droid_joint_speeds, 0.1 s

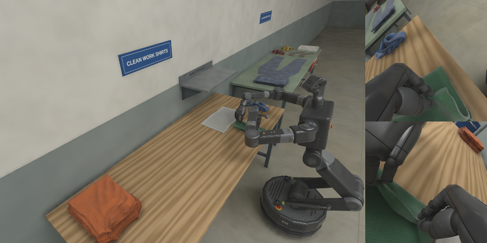R joints 93 23 -81 73 108 -66 -43, 561 -8 65, 0 0 -100, 2 100 0, 0, tips 15 36 125, 22 51 126, 4 50 125, -12 47 122, -28 49 109. L joints 89 36 -79 111 96 -62 -19, 412 10 66, 0 0 -100, 2 100 0, 0, tips 14 -37 126, 22 -53 127, 3 -51 126, -13 -48 122, -28 -48 109. Torso joints 193. Base. Camera 27 1510 1045, 52 -67 -53, -81 -59 -5

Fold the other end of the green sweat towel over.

[-0.10, 0.16, 0.02, 0.08, -0.01, 0.01, -0.11, 1.00, 0.000, 0.000, 0.000, 0.000, 0.000, 0.000, 0.000, 0.000, 0.000, 0.000, 0.000, 0.000, 0.000, 0.000, 0.000, -0.06, -0.20, -0.07, -0.10, -0.17, 0.07, 0.10, 1.00, 0.000, 0.000, 0.000, 0.000, 0.000, 0.000, 0.000, 0.000, 0.000, 0.000, 0.000, 0.000, 0.000, 0.000, 0.000, 0.000, 0.000, 0.000, 0.00]
